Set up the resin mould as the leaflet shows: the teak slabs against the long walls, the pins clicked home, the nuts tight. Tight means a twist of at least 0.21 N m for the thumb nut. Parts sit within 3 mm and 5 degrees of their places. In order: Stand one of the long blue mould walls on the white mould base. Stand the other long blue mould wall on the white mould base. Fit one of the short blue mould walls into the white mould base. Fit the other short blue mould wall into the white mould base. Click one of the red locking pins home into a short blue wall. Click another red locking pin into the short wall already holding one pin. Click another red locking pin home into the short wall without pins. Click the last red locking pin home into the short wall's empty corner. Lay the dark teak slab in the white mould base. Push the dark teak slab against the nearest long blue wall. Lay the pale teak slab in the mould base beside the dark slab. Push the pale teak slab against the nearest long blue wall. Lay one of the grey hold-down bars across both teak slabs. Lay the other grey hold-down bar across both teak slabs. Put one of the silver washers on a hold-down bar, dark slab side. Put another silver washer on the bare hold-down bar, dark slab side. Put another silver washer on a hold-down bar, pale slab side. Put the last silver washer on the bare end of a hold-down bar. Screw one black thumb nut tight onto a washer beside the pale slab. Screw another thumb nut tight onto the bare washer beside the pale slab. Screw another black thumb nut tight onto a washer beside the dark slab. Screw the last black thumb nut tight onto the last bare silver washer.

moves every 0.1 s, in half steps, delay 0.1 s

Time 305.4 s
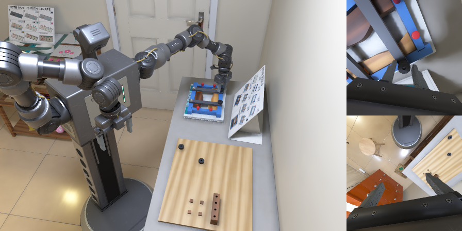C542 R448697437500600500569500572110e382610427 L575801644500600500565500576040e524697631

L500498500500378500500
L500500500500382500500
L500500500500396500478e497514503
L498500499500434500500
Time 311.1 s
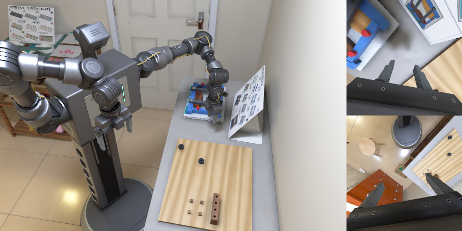C542 R448697437500600500569500572110e382609427 L551793560501600500550499413051e540705613

L460502367502414501500e567530378
L461498368502414501500e563508361
L460500369502414501500e554492353
L460508369500414500500e543478344
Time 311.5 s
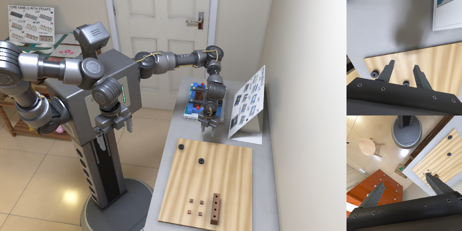C542 R448697437500600500569500572110e382610427 L542794532500600500591500459051e554708584

L461520378500418500500e530474351
L469538401500434500500e514488374
L478552431500452500500e502508406
L488548463497472500500
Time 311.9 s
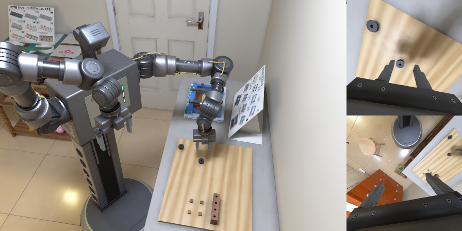C542 R448697437500600500569500572110e382610427 L536800509500600501599500510051e557706557

L495532488
L500516500
L500506500500500500500
hold
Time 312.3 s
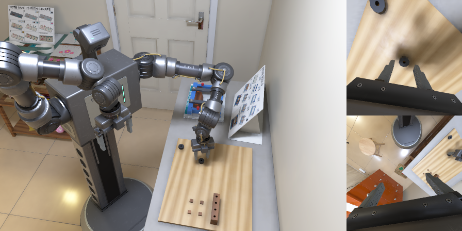C542 R448697438500600500569500572110e382610427 L535806506500600500598500518051e557709555

hold
L500516500500500500494
L499534502
L499540502
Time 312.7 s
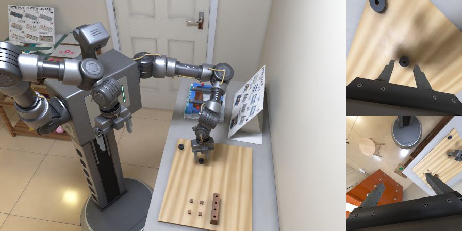C542 R448697437500600500569500572110e382610427 L534808505500600500598500519045e557712554

L500530500
L500518500
hold
hold
